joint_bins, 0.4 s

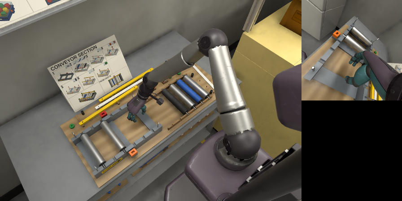R joints 22 63 35 94 3 31 -97, 513 122 110, 0 -9 -100, -1 100 -9, 42, tips 15 18 124, 24 75 125, 6 75 125, -10 40 66, -22 38 59. Torso joints 879. Base. Camera 8 420 1130, 44 -33 -83, -61 -79 -1

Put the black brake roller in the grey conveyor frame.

166 129 124 124 124 151 96 113 128 128 128 128 128 128 128 129 128 128 128 128 128 128 128 128 128 128 128
